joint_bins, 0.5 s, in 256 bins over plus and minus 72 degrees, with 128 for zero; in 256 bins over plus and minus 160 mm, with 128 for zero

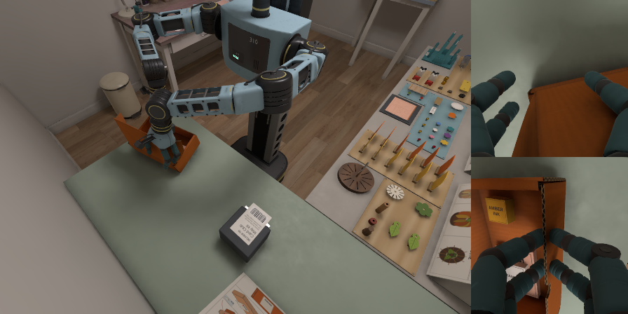R joints 84 47 -88 112 -102 84 52, 464 -148 96, 14 3 -99, -96 -23 -15, 0, tips 19 -8 130, 19 6 130, -19 6 129, -19 -7 131. L joints 102 14 -107 70 -80 67 -32, 590 23 133, 21 -13 -97, 3 -99 14, 67, tips 19 42 131, 19 -41 131, -19 -41 131, -19 41 131. Torso joints 657. Base. Camera 757 514 752, -44 -39 -81, -67 74 0

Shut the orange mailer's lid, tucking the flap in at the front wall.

120 126 119 149 93 123 165 0 128 128 128 128 128 128 128 128 128 128 128 128 138 143 119 164 103 116 147 155 128 128 128 128 128 128 128 128 128 128 128 128 128 128 128 128
